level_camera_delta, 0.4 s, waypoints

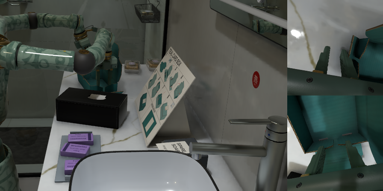R -155 590 1636, -1 100 1, 92 0 39, 43. L -261 562 1929, 31 94 13, 38 0 -92, 23. Base. Camera 658, 2 37 93, 100 -5 0

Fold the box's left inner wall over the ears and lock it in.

R502512500499500501501 L528487455505500487534 B500500500
